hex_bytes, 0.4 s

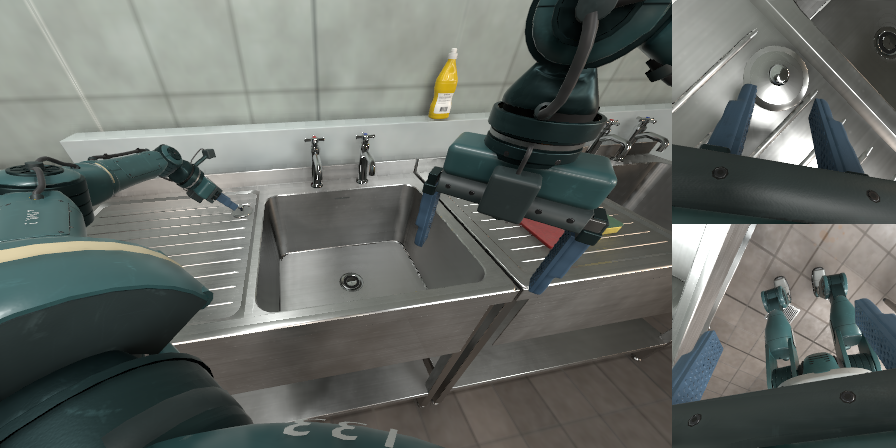R 155 199 197, 0 100 0, 82 0 -58, 110. L -333 428 653, 42 83 37, 68 -2 -73, 45. Camera 1379, 0 62 79, 100 0 0

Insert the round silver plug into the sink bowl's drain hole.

8028028008008008020008667D88697FF80080197A
